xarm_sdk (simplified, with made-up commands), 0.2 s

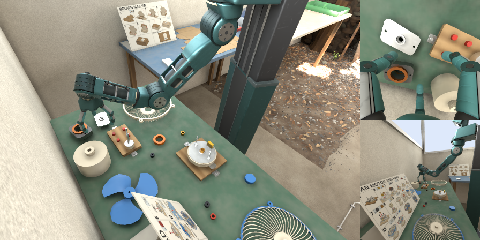R 572 -7 854, 0 0 -100, -26 97 1, 106, tips 0 -61 152, 53 30 153, -53 30 152. Base. Camera 403 676 1479, -21 -69 -69, -97 24 5
arm.set_servo_cartesian([572.0, -6.9, 854.3, 179.7, -0.2, -164.9])
arm.set_gripper_position(607)
arm.move_thumb(0.0, -61.4, 152.2)
arm.move_index(52.7, 30.5, 152.5)
arm.move_middle(-52.8, 30.5, 152.3)
base.move(0.0, 0.0, 0.0)

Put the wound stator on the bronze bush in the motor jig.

arm.set_servo_cartesian([572.1, -6.9, 838.2, 179.7, -0.2, -164.9])
arm.set_gripper_position(608)
arm.move_thumb(0.0, -61.6, 152.2)
arm.move_index(52.3, 30.2, 152.5)
arm.move_middle(-53.1, 30.6, 152.2)
